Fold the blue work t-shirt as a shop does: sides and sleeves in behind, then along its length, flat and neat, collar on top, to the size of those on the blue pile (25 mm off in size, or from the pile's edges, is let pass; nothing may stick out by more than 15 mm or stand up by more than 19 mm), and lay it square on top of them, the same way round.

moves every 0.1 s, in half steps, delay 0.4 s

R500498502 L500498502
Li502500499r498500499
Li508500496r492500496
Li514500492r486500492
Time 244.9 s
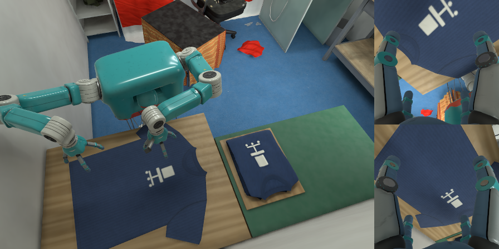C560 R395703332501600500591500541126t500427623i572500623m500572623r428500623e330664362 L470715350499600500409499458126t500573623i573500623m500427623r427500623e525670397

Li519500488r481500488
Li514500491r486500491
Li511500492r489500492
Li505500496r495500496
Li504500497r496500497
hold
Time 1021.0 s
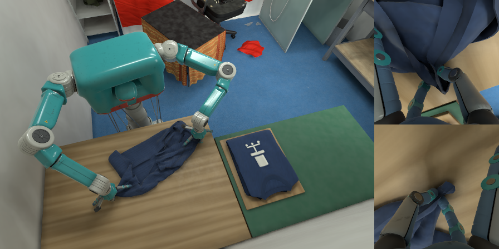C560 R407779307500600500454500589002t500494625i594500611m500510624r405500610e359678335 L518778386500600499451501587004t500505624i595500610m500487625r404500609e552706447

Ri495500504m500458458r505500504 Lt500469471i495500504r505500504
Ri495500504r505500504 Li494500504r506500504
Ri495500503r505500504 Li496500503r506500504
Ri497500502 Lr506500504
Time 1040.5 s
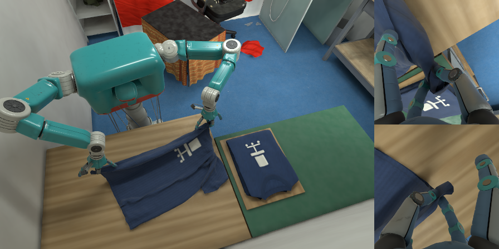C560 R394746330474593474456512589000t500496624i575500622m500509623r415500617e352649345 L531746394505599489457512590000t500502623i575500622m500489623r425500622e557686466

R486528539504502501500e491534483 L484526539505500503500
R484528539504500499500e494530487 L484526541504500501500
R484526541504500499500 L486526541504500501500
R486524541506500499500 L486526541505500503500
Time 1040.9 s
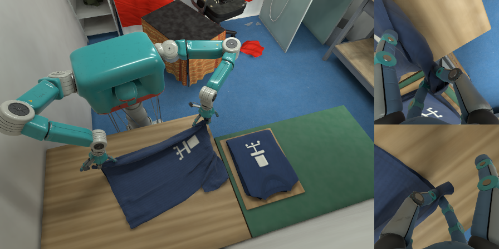C560 R391753339472594480457506590000t500496624i575500622m500509623r415500617e354651344 L528753403503600494457507590000t500502623i575500622m500489623r425500622e557687470

R486524539 L484524539
R485522535504500499500 L485520535502500502500
R488520530 L489518532504500501500
R490514526504500499500 L490514526
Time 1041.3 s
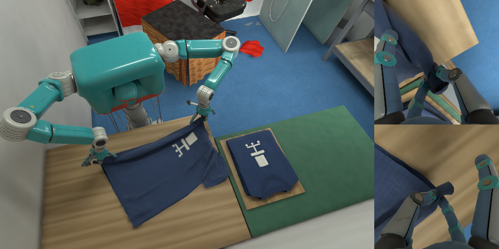C560 R387760347471594483457503590000t500496624i575500622m500509623r415500617e353657341 L524760412501600497457503590000t500502623i575500622m500489623r425500622e557688474

R491510520 L491510520
R494506513 L494506513
R497502509 L497502509502500502500
R499500504
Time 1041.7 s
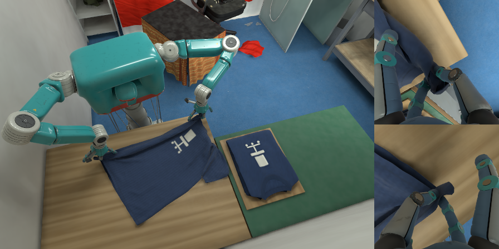C560 R385765354472595486457501590000t500496624i575500622m500509623r415500617e355661339 L521765419500600500457500590000t500502623i575500622m500489623r425500622e557689478

L500498502500500500500
hold
hold
hold
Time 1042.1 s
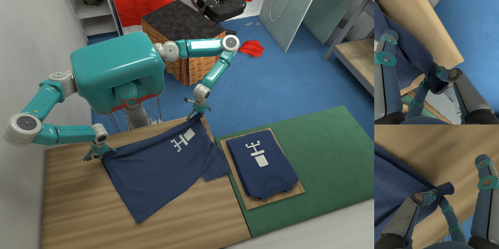C560 R384766357472595487457500590000t500496624i575500622m500509623r415500617e355663339 L520767421500600501457499590000t500502623i575500622m500489623r425500622e557690479

hold
L500498500
R500498500
hold
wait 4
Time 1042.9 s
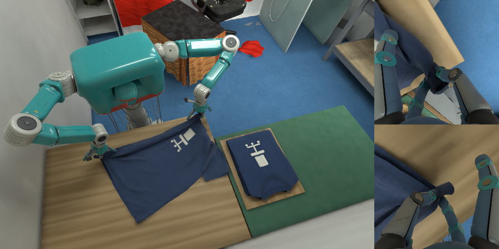C560 R384767356472595487457500590000t500496624i575500622m500509623r415500617e355663339 L521767421500600500457500590000t500502623i575500622m500489623r425500622e557690479

R500500502 L498500502
R499502504502500500500t500526478i504500498m500465467r499500499 L498502502t500476478i503500498m500536467r497500498
R498502502502500498500t500504492i511500494m500487488r495500496 L499502504t500496493i512500494m500516488r489500494
R498502502t500480499i516500491m500514499r494500496 L499502504t500519500i512500493m500491499r486500492
R498502502502500498500t500478500i513500492m500522501r492500494 L499502504t500522501i514500491m500484501r485500491
R498502502502500498500t500473501i510500493m500527503r492500494 L498502502t500524501i508500494m500480502r489500492
R498502502501500496500t500487501i508500494m500515502 L498502502t500512501i507500494m500487502r492500493
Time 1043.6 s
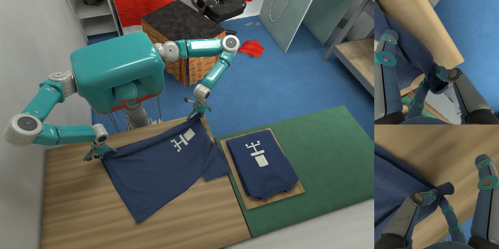C560 R384767357472595487457500590000t500496624i575500622m500509623r415500617e355663339 L520767421500600500457500590000t500502623i576500622m500489623r424500622e557690479

R498502502t500495500m500505500 L498502502t500503500i505500496m500495500
R498502502t500501500 L498502502
R498502502502500498500m500499500r498500498 L498504502i503500497m500501500
R498502502 L498504502i503500497
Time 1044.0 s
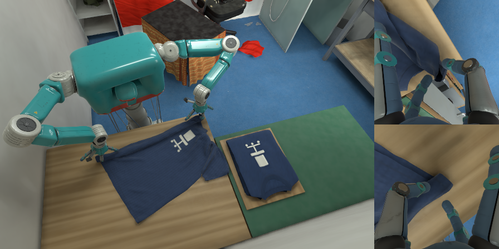C560 R384768357474596488457499590038t500474623i591500613m500526623r407500611e354664338 L520768422500600500457500590032t500524623i589500615m500478623r408500612e557690479

R498502502502500498500 L498502502i503500497
R501504504r497500497 L498502502
R501502504499500496500e502500500 L498502502i503500497
R498500502 L500500502i503500497
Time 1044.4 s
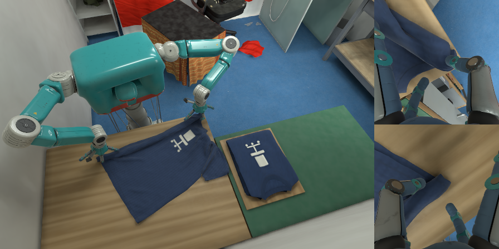C560 R384769357476596489457499590048t500469623i596500608m500531623r405500610e353665338 L520769422500600500457500590040t500527623i593500611m500473623r404500608e557691479

L500498502
Li506500495
hold
Lt500496500i504500497m500504500
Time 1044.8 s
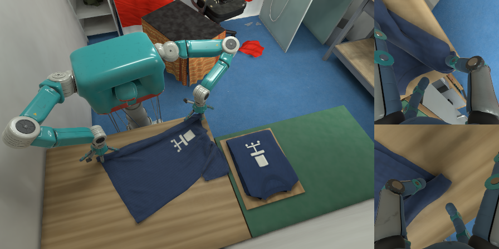C560 R383770358477597490457500590048t500469623i597500608m500530623r406500610e352666338 L520770422500600500457500590040t500527623i592500612m500473623r404500608e557692479

R500494500 L500492502t500488500m500512500
R498490500 L503486504t500488500m500512500
R494484503502500502500 L507478505t500493500m500507500
R492478503 L511470506t500491496i499500501m500514494r501500501
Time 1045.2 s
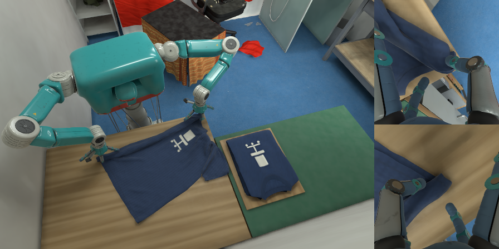C560 R383770358478597490457500590048t500469623i597500608m500530623r406500610e352665338 L520770422500600500457500590040t500527623i595500610m500473623r404500608e557692479

R492470499502500500500 L513462508t500497500i500500499m500504500r500500501
R492466499502500500500 L513458508t500491496i499500501m500513494r501500501
R492466499504500501500 L509464505498492500500t500483489i496500503m500524483r504500503
R498466498 L506472499500484500500t500499500i501500500m500503499r500500501
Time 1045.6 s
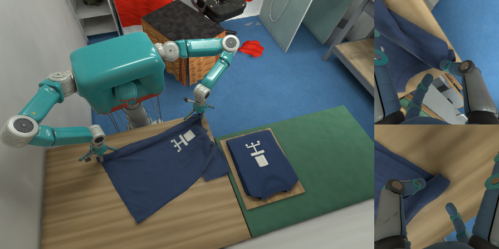C560 R383769358477597490457499590048t500469623i597500608m500530623r406500610e351664338 L521768423500600500457500590018t500515623i596500609m500484623r404500608e557690480

R505468493504498499500 L507474491500476500500t500500501i495500504m500501501r504500503
R512470486504496497500 L508474483500472500500t500506503i502500498m500493504r498500499
R522472474502496498500 L511476476500470498500t500504502i502500498m500492504r498500498
R531474467502494498500e507486505 L514478470500470498500t500504502
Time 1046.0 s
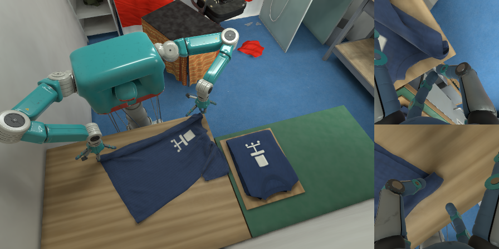C560 R381762357477597492457497590048t500469623i597500608m500530623r406500610e346659341 L523760424500600500455500589000t500506619i595500610m500497618r405500610e556683485

R538478460502494498500e514490502 L515482465500470500500
R544480453501494496500e516496500 L516484459500470500500i501500499
R547482448501494496500e520502497 L518486457500468500500r498500498
R547486448502494498500e523506494 L518486457500468500500r498500498
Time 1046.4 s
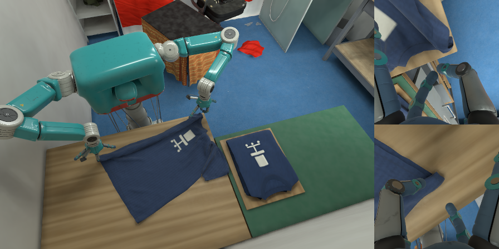C560 R384756354478597494455496589048t500469623i597500608m500530623r406500610e343655343 L525755421500600499438501578004t500510622i594500610m500492621r404500609e556682484

R545490451502494498500e525510494 L518490457500470500500r498500498
R543492451501494496500 L518492457500470500500r498500498
R538494454501494496500 L516494459500470500500r498500498e501508467
R536498456501494496500 L516496459500470498500r498500498e499506466
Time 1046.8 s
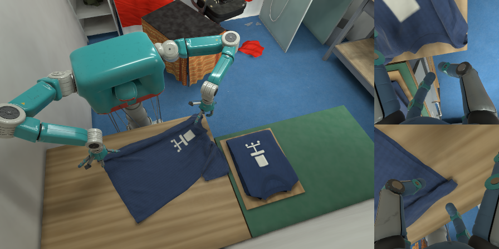C560 R393752344481598494451496587048t500469623i597500608m500530623r406500610e346654343 L529752412500600500421500562010t500512623i596500608m500488623r407500612e557684477

R535502460503494493500 L514500461500470498500e501510464
R533504461503494493500 L512502460500468500500e499510464
R534502458501494492500 L510500458500468500500r496500497e497510466
R534504458501494492500 L508502458500470500500
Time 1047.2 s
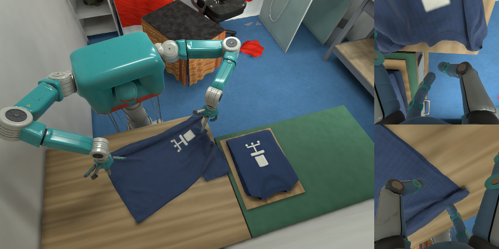C560 R403750333483599495447495584048t500469623i597500608m500530623r406500610e352656341 L533750402499600500409500541010t500512623i596500608m500488623r409500613e557687470

R534506458501496494500 L508504456500470498500
R532510457501496494500 L509506454500470498500r497500497
R532514459503494493500 L507508452498470500500r497500497
R530514459503494493500 L505510453498470500500r497500497
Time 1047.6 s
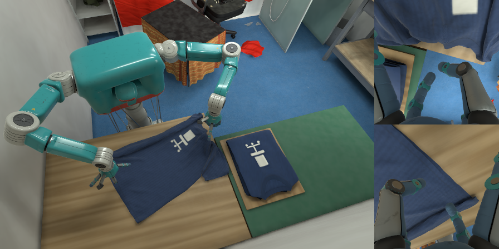C560 R411752324489599497443496582048t500469623i597500608m500530623r406500610e356661339 L536751393500600500402500518010t500512623i596500608m500488623r410500614e556689462

R529514463501494494500 L506510457500474498500
R526514468501496494500 L504510461500476498500
R524514470501496496500 L503510467500478500500
R518512475499496496500 L504508471498482500500
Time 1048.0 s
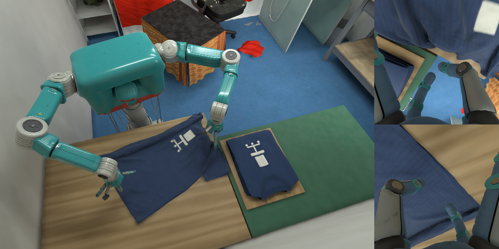C560 R419754314494600499440497580048t500469623i597500608m500530623r406500610e361668337 L538753383500600500400500495010t500512623i596500608m500488623r407500612e555692453

R515510482499498496500 L503506477498486500500
R510506486 L502504484500490500500
R507504493500498498500 L500502488500494500500
R503500495 L501500494500496498500
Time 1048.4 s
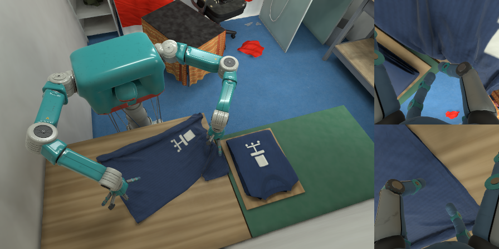C560 R426759306498600500436498577048t500469623i597500608m500530623r406500610e367677336 L539756373500600500403500474010t500512623i596500608m500488623r407500611e552696443

R502498498
L498498502
hold
hold
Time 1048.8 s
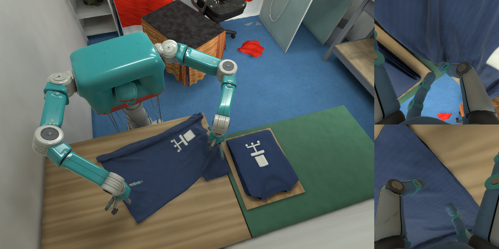C560 R428761303500600500435500576048t500469623i597500608m500530623r406500610e369680336 L539758369500600500405500468010t500512623i596500608m500488623r407500611e550697440

R500498498t500503500m500496500r498500498 L500500502
R501502496500502500500t500504499m500494498 L500504502
R505506491t500515495i497500502m500478492r501500500 L501510504
R508510485500502500500t500503500i499500500m500495499r498500498 L501516504
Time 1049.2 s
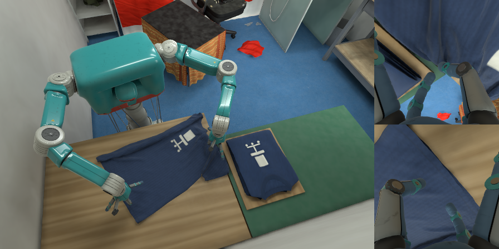C560 R428761303500600500435500576048t500469623i597500608m500530623r406500610e370680336 L539758369500600500406500467010t500512623i596500608m500488623r407500611e550697440

R509514480500504500500t500512496i498500502m500483493r499500499 L503522504
R509518480t500494503i502500498m500510504r497500497 L503524504
R508518485498504500500r497500497 L503526504
R504520489r495500495 L503526504500498502500
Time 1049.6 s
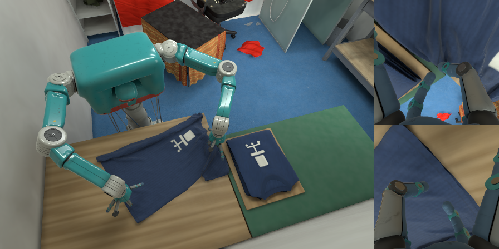C560 R429762301500600500436500577026t500478620i595500610m500518620r408500612e371681337 L540760369500600500406500467010t500512623i596500608m500488623r407500611e550697440

R503522493500502498500r494500495 L500526502
R502522498500502498500i502500498 L498526502
R500524500i502500498r497500497 L498526502
R498524500i502500498 L498524502
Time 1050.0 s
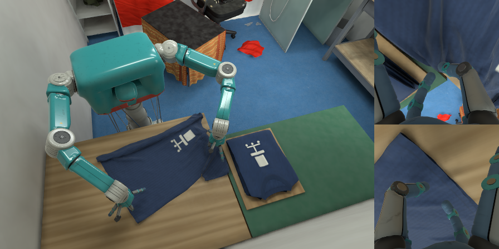C560 R431767296499600500439499579036t500474623i594500611m500524623r408500612e377688338 L541767370500600500406500467010t500512623i596500608m500488623r407500611e550701441

R498524502i502500498r499500499 L500522500
R500520502i502500498r498500498 L500518500
R500514502i502500498r498500498 L498512502
R498508502i502500498r497500497 L498506502
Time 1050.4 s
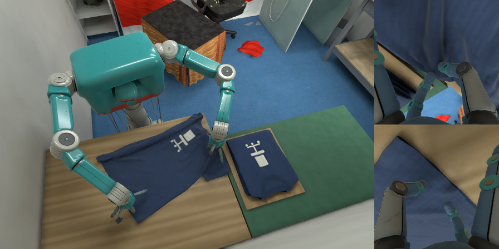C560 R431773296500600500439500579039t500473623i592500612m500526623r405500609e378692338 L540772370499600500406500466010t500512623i596500608m500488623r407500611e549704440

hold
Ri504500497
L500498502
hold
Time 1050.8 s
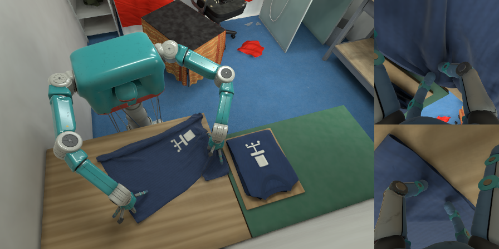C560 R431777296500600500439500579039t500473623i591500613m500526623r406500611e379695339 L540777370500600500406500466010t500512623i596500608m500488623r407500611e549706440

Ri503500497
R500498500i503500497 L498500500498502498500
R500500500i503500497 L498504500
R500504502 L500506502
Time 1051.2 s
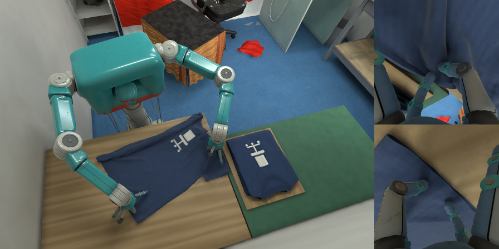C560 R431778296500600500439500579039t500473623i593500612m500526623r406500610e379696339 L541777370500600500406500466010t500512623i596500608m500488623r407500611e549706440

R500504502 L500504502
R500502502 L498504502
R500502502
R498502502 L500502502
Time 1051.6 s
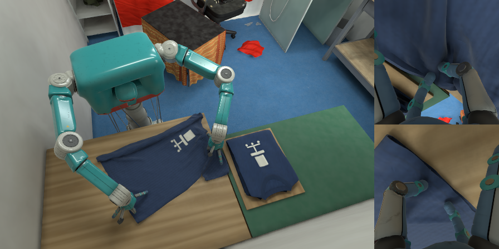C560 R431778296500600500439500579039t500473623i593500611m500526623r406500610e379696339 L540778370500600499406500467010t500512623i596500608m500488623r407500611e549706440

L500504502
L500498502t500500501
hold
Lm500499501
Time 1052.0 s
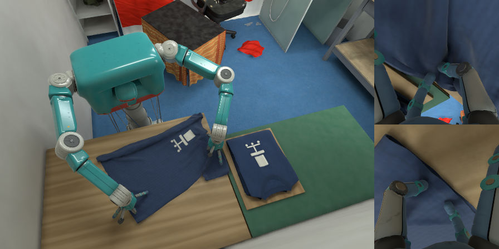C560 R431779296500600500439500579039t500473623i593500611m500526623r406500610e380697339 L540779370500600499406500467010t500512623i596500608m500488623r407500611e549707440

R500496502
Lt500501500
hold
Rt500501500m500499500r498500498
R500498500t500505500m500495500
R500500500
R498502502t500505500m500495500
R498502502t500505500m500495500 L498500502
R498502500500500502500t500505500m500495500 L498502502
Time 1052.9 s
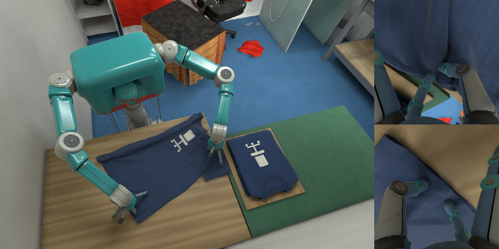C560 R431779296500600500439500580039t500474623i593500611m500526623r406500610e380697339 L540779370500600499406500467010t500512623i596500608m500488623r407500611e549707440

Rt500505500m500495500
R498504502t500505500m500495500 Lt500501501
Rt500505500m500495500
R498502502t500505500m500495500
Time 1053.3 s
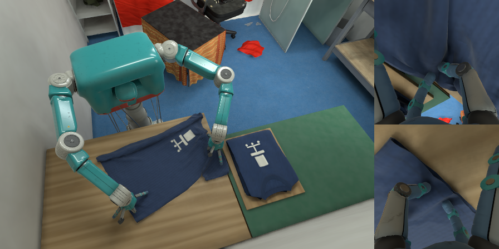C560 R431779296500600500439500579028t500479623i594500611m500521623r406500611e380697339 L540779370500600499406500467010t500512623i596500608m500488623r407500611e549707440

Rt500504500m500495500 L500502502m500498501
Rt500504500m500495500 Lt500502501
Rt500504500m500495500
Rt500505500m500495500
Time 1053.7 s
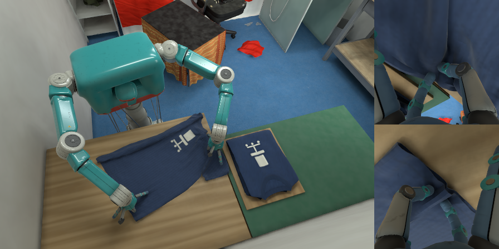C560 R431779296500600500439500579015t500487623i594500611m500516623r406500611e380698339 L540779370500600499406500467009t500511623i596500608m500488623r407500611e548707440

Rt500505500m500494500
Rt500505500m500499500
Rt500506499 L500500502
Rt500507499m500500499
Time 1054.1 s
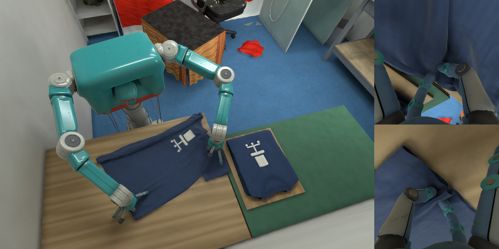C560 R431779296500600500439500579008t500490623i594500611m500512623r406500611e380698339 L540779370500600499406500467010t500512623i596500608m500488623r407500611e548707440

R498502500t500504499m500497499 L500502502
Rt500514490i501500499m500477486r499500499 Lm500498500
Rt500525479i498500501m500462469r501500501
Rt500531470i496500503m500457455r504500503
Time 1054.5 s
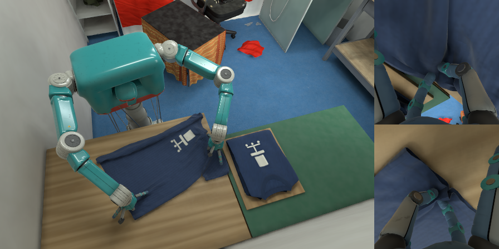C560 R431779296500600500439500579003t500494624i594500611m500511624r406500611e380698339 L540779370500600499406500467010t500512623i596500608m500488623r407500611e548707440

R498502502i495500504m500458456r505500504
Ri496500503r506500504
Rr505500504 Lm500499501
Ri498500501r505500503 Lt500502500
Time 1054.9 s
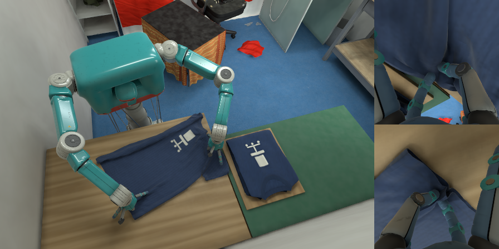C560 R431779296500600500439499579000t500497623i591500613m500510624r407500612e381698339 L540779370500600499406500467010t500512623i596500608m500488623r407500611e549707440

Rr505500503
R498504500i499500501r503500502 L500500502
Ri497500502r504500502 Lt500502501
R498502502r504500502
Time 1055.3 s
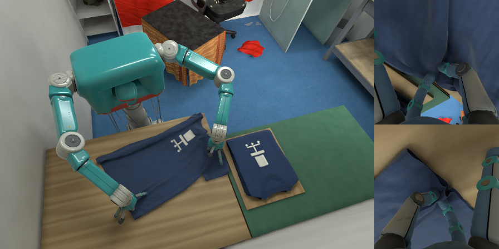C560 R431779296500600500439500579000t500497623i586500617m500510623r413500616e380698339 L540779370500600499406500467011t500512623i596500608m500487623r407500611e549707440

Ri499500501r503500502 L498502500
Rr503500502
hold
Ri501500499r501500500 Lm500499501
hold
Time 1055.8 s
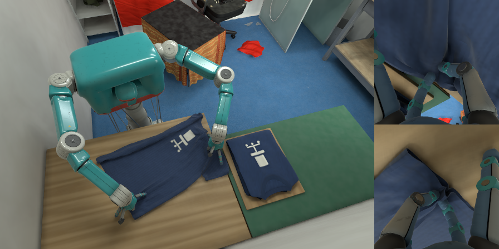C560 R431779296500600500439499579000t500497623i583500619m500510623r419500619e380698339 L541779370500600499406500467011t500512623i596500608m500488623r407500611e549707440

hold
R498504500i498500501r502500501 L500500502t500502502
Ri497500502r503500501
Ri496500502
R498502500r503500501
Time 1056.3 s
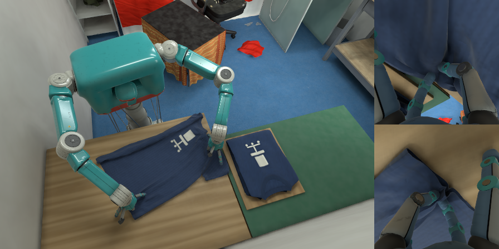C560 R431779296500600500439500579000t500497623i584500618m500510623r420500620e380698339 L540779370500600499406500467010t500512623i596500608m500488623r407500611e548707440

hold
Ri498500501
Ri497500501
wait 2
R496500501i498500501
R494498501 Lt500502500
R492494499 Lr497500497
R490488500
R488482500 L498502502
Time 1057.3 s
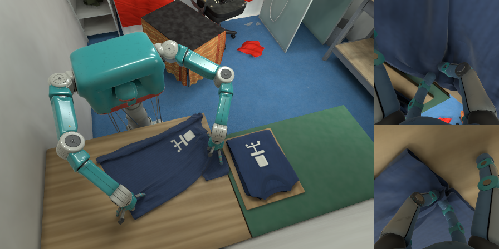C560 R431779296500600500439499579000t500497623i576500621m500510623r424500621e381698339 L541779370500600499406500467010t500512624i596500608m500488623r406500611e549707440

R484478498498500498500
R479480497
R475484498500502500500
R475488498498504502500 Lt500501501
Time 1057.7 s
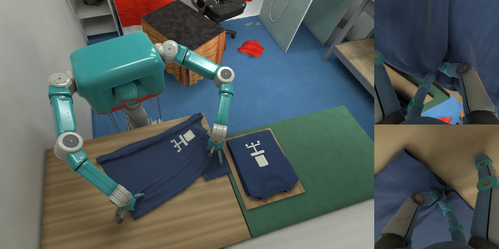C560 R430778296499600500439499579000t500497623i575500622m500510623r424500621e379696339 L541779370500600499406500467010t500512623i596500608m500488623r406500611e549707440

R475490498496504503500
R473492496496504503500 Lm500498500
R473492496497504505500
R471492496497504505500
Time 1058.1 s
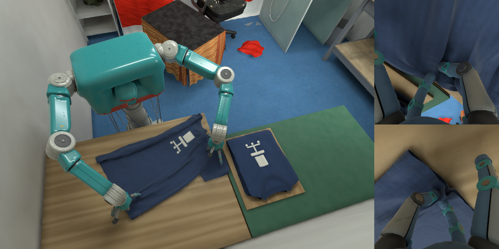C560 R426775295500600499440500580000t500497623i575500622m500510623r424500621e373692337 L541779370500600499406500467010t500512623i596500608m500488623r407500611e549707440

R469494497496504503500
R467494495496504503500 Lm500499501
R467494495497504505500
R467494495497504505500
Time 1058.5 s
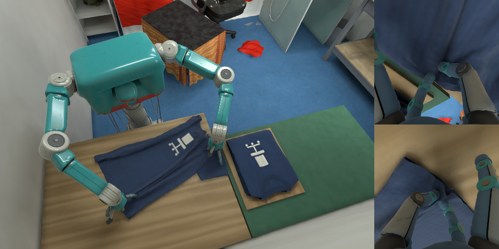C560 R420773294498600497442501582000t500497623i575500622m500510623r424500621e369689336 L540779370500600499406500467011t500512623i596500608m500488623r407500611e548707440

R465496495497504505500 Lt500499500
R463496493497504505500 Lt500498499
R465498493497504505500 Lt500496499
R469498493496504503500 Lt500494498
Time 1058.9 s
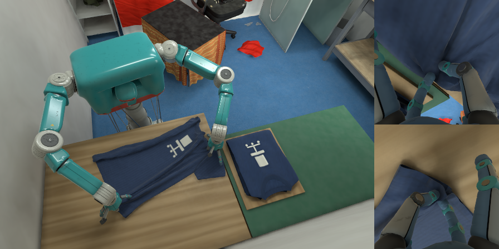C560 R413773293495600494445502583000t500497623i575500622m500510623r424500621e363686335 L540779369500600499405499467013t500514624i596500608m500488623r407500611e548707440

R479498497 Lt500495498m500501500
R486496498498502502500 Lt500495498
R490498500 Lt500494498
Lt500494498
